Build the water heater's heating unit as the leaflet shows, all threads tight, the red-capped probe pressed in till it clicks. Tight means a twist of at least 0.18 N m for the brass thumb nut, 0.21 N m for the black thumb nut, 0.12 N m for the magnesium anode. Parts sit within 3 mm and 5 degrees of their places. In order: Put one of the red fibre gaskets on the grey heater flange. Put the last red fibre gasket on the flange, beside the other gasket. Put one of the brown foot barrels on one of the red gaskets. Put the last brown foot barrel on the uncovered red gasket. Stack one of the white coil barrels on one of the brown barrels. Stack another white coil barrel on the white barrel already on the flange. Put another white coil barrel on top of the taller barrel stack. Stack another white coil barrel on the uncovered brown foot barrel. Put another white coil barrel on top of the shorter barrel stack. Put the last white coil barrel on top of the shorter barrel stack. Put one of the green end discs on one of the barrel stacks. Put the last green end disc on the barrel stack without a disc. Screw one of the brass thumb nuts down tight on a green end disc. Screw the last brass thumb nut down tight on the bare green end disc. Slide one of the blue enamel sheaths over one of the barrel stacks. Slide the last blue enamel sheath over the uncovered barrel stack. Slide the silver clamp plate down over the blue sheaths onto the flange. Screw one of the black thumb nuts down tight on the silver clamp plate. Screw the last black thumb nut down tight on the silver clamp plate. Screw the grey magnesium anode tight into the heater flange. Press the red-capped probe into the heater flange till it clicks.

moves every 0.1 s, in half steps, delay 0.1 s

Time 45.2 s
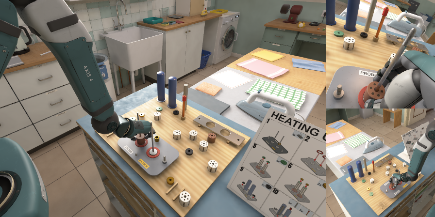C537 R476633379487594531593500538035t516521624i524571626m507571625e443499334

R500494500
R500466500
R500434500t499501500
R500408500i500499500
R500394500
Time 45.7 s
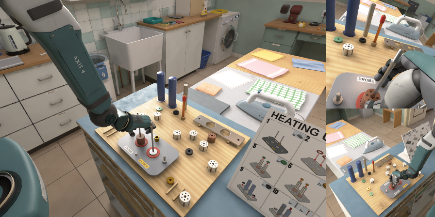C537 R476624379487594532593500538040t515520624i524574625m507574625e438494329

R500390500
R503392497500502500500t500498500i500501500m499502500
R522406487500506500500
R545426478500512500500
R575458480500516500500
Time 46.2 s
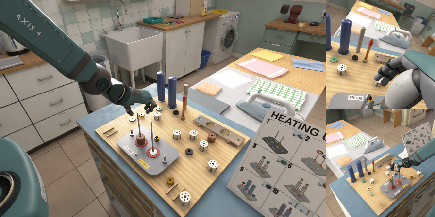C537 R479597377488594532594500535042t515519624i524575625m506575625e419483308

R598490487500518500500
R609516494500518500500
R610530499500516500500
R605542501500514500500
R602552505500512498500
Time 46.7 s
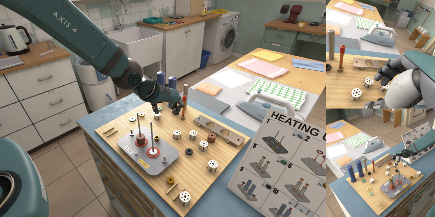C537 R504597376493594533598501520042t515518624i524575625m506576625e428485312

R597562506500510498500
R593568507500508498500
R591570506500508498500
R591570508500508498500
R588572510500508498500
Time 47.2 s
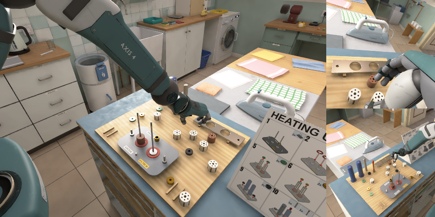C537 R528613378496594534599500512042t515518624i524575625m506576625e450498322

R582572510500506498500
R568562507500504498500
R550546504500504498500
R526526502
hold
